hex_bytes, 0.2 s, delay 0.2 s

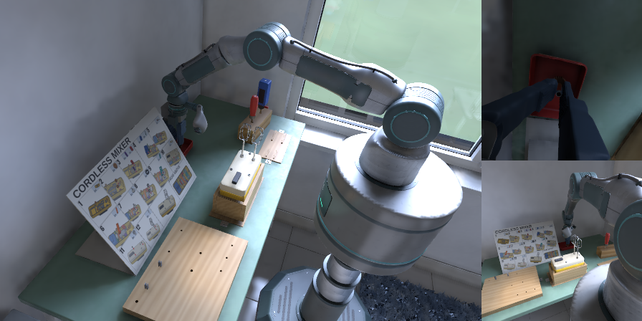R -151 830 1033, 2 100 -1, 92 -3 -40, 10. Base. Camera 1661, 7 66 75, 99 -10 0

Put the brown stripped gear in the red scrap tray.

800800800800800800B99800800800
